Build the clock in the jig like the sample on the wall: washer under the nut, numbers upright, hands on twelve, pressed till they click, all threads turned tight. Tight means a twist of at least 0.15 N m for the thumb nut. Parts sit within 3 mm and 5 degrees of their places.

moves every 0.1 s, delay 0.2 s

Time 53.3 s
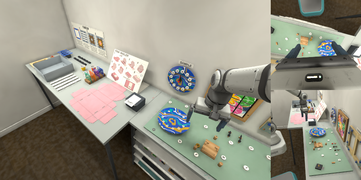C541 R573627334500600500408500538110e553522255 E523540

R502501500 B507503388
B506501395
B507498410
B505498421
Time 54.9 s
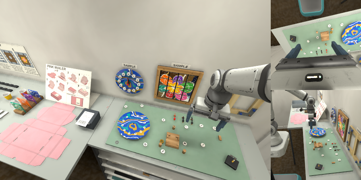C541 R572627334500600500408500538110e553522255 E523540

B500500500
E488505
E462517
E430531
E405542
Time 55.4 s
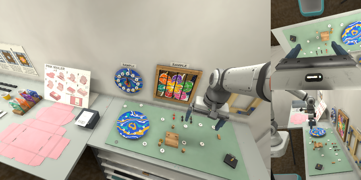C542 R568626337500600500406500534110e552522258 E520541

E400544
E416537
hold
hold
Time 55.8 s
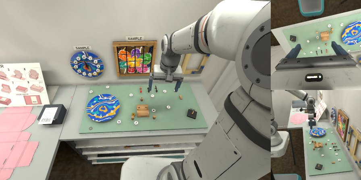C552 R522623355500600500400500497110e537518275 E498551

hold
hold
hold
hold
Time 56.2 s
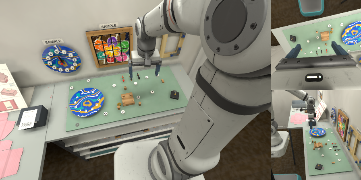C554 R511622357500600500401500488110e533517278 E493553

hold
R500501500
R500507500e500507500
R500515500e500515500
R500520500e500521500
R500519500e500521499
R500515500e500517499
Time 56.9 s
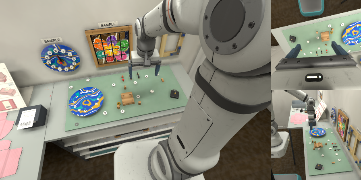C554 R511622357500600500401500488110e533518279 E493553

hold
hold
hold
hold
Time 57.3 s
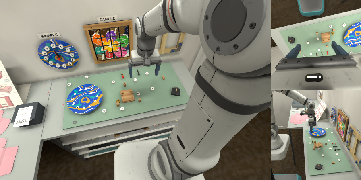C554 R511621357500600500401500488110e533517278 E493553

hold
R507506502500501500460
R516512506500503500460
R527521511500505500460
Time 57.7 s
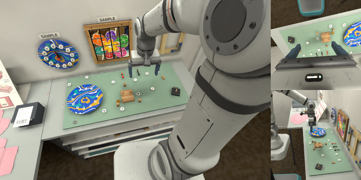C554 R512622357500600500401500488110e533517279 E493553

R535528514500506500500
R542533517500507500468
R545534518500508499500
R546535518500508499500
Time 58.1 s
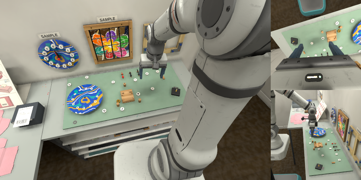C554 R525633362499600499400499497082e534519288 E493553

R545535518501508499500
R545535518501508500500
R546535518501508500500
R546536519500508499500
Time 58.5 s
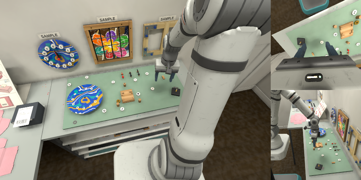C554 R544648370499600500400499509068e539524304 E493553

R545535519500508499500
R542535518500508499500
R538533515501507499500
R525529510501504499500
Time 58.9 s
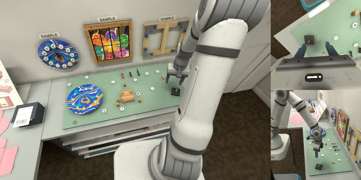C554 R562663378499600499402499520068e549532320 E493553

R511523504
R502513502
R500505500500501500500
R500500500
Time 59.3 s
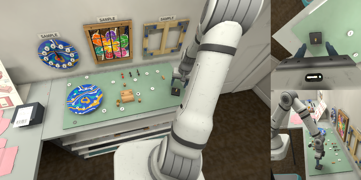C554 R569672380500600500403500524068e554538327 E493553

hold
hold
hold
R500508499
R499516497
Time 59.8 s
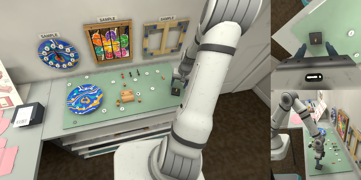C554 R569672380500600500403500525068e554539327 E493553

R499523497
R500524499
R500523499
R500518500
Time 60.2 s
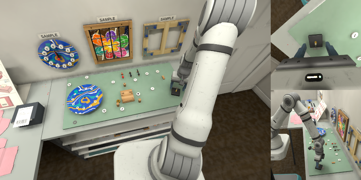C554 R569681379500600500403500525068e555543332 E493553

R500509500
R500503500
hold
R500500500501500500460
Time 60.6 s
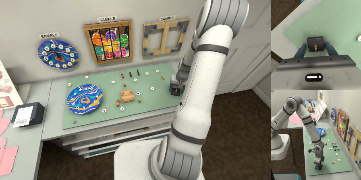C554 R569686379500600500403500525068e556546335 E493553

R500499500501500500460
R500499499500500500460
R500500500500499500460
R500500500500499500460
R500500500500500500490
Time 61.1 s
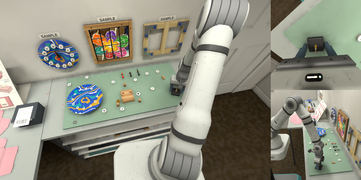C554 R569686379500600500403500524056e556546335 E493553

R500500500500500500490
R500500500500500500490
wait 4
R499490500
R495480499500499500500
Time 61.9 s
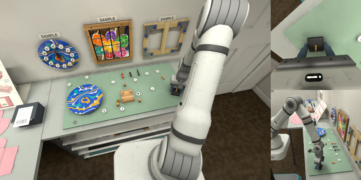C554 R569686379500600500403500524055e556546335 E493553

R478476497500496500500
R458480495500493500500
R444488494500491500500
R438496493500490500500
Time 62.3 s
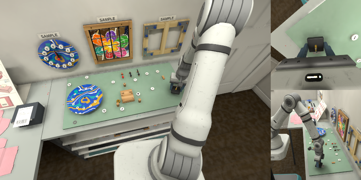C554 R563678379500600500402500520055e550540330 E493553

R436500493500489500500
R435500493500489500500
R435500492500489501500
R435500492500489501500
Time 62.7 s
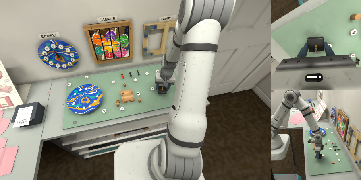C554 R537676376501600500400501506055e535537328 E493553

R435500493499489501500
R435500493499489501500
R438501493500490501500
R442501493500491501500
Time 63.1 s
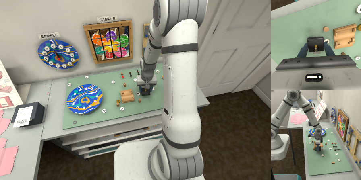C554 R511676372501600500401501490055e520537326 E493553

R456502495500493500500
R471504498500495500500
R487504499
R496502500500499501500
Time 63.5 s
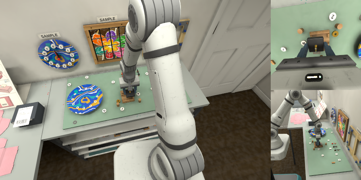C554 R490677369501600500402501478055e510539325 E493553

hold
R500499500
hold
hold
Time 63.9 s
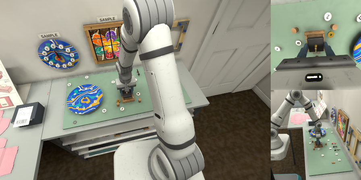C554 R488678369500600500403500477055e509539325 E493553

R501502500
R502505500
R502508499
R501509499
R500509500
